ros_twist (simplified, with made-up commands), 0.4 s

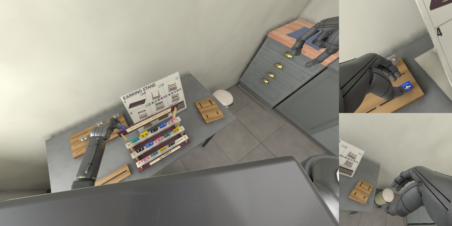R 360 -401 1371, 0 0 -100, 100 0 0, 36, tips 13 15 104, 20 63 105, 5 63 105, -9 34 56, -18 32 50. L 493 253 864, 12 -28 -95, -92 -40 0, 19, tips 12 -23 104, 20 -55 105, 5 -55 105, -8 -34 55, -18 -32 50. Base. Camera 119 -11 1576, 51 -7 -86, -14 -99 0

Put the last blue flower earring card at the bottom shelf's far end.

right_twist: {linear: {x: 0.000, y: 0.000, z: 0.000}, angular: {x: 0.00, y: 0.00, z: 0.00}}
right_gripper: {position: 0.036}
right_thumb: {thumb_x: 0.000, thumb_y: 0.000, thumb_z: 0.000}
right_index: {index_x: 0.000, index_y: 0.000, index_z: 0.000}
right_middle: {middle_x: 0.000, middle_y: 0.000, middle_z: 0.000}
right_ring: {ring_x: 0.000, ring_y: 0.000, ring_z: 0.000}
right_little: {little_x: 0.000, little_y: 0.000, little_z: 0.000}
left_twist: {linear: {x: 0.000, y: -0.001, z: -0.042}, angular: {x: 0.00, y: 0.00, z: -0.02}}
left_gripper: {position: 0.009}
left_thumb: {thumb_x: 0.000, thumb_y: -0.012, thumb_z: 0.000}
left_index: {index_x: 0.000, index_y: 0.010, index_z: 0.000}
left_middle: {middle_x: 0.000, middle_y: 0.013, middle_z: 0.000}
left_ring: {ring_x: 0.000, ring_y: 0.000, ring_z: 0.000}
left_little: {little_x: 0.000, little_y: 0.000, little_z: 0.000}
cmd_vel: {linear: {x: 0.000, y: 0.000}, angular: {z: 0.000}}
